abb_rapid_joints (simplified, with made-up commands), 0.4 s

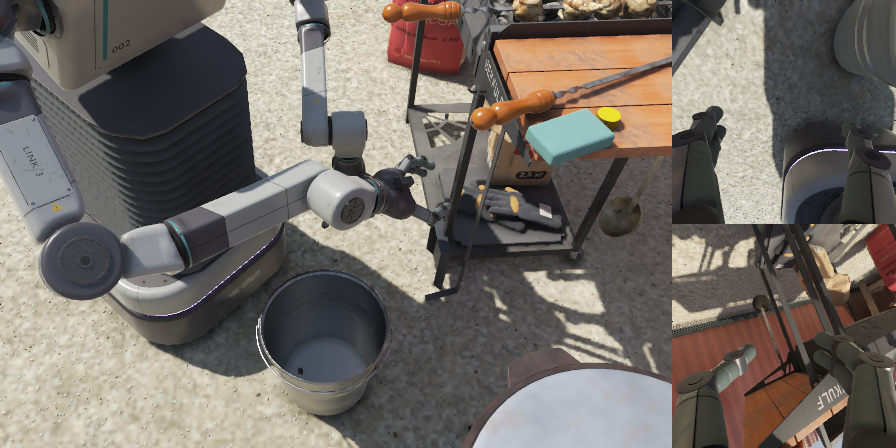R joints 75 19 -88 96 38 -19 -58, 617 211 573, 23 87 -43, -87 38 30, 65, tips 0 -40 146, 12 42 146, -12 42 146. L joints 5 38 -37 114 14 -73 136, 375 255 306, 0 0 -100, 0 -100 0, 126, tips 0 75 145, 12 -74 147, -12 -74 147. Torso joints 35. Camera 965 -459 1378, -41 47 -78, 75 66 0
T_ROB_R: MoveAbsJ [74.8,19.0,-87.7,96.5,37.8,-19.0,-58.3], v10, fine, tool0;
T_ROB_R: g_MoveTo 64.7;
T_ROB_R: Set_thumb [0.0,-40.3,145.6];
T_ROB_R: Set_index [11.5,41.5,146.5];
T_ROB_R: Set_middle [-11.5,41.5,146.5];
T_ROB_L: MoveAbsJ [5.1,37.9,-37.2,113.6,13.8,-72.8,135.7], v10, fine, tool0;
T_ROB_L: g_MoveTo 126.1;
T_ROB_L: Set_thumb [0.0,75.1,145.4];
T_ROB_L: Set_index [11.5,-74.1,146.5];
T_ROB_L: Set_middle [-11.5,-74.1,146.5];
Set_torso [35.4];

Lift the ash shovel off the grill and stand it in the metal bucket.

T_ROB_R: MoveAbsJ [82.1,13.1,-99.3,87.3,44.6,3.7,-67.7], v150, fine, tool0;
T_ROB_R: g_MoveTo 50.8;
T_ROB_R: Set_thumb [0.0,-33.2,145.7];
T_ROB_R: Set_index [11.5,33.7,146.5];
T_ROB_R: Set_middle [-11.5,33.7,146.5];
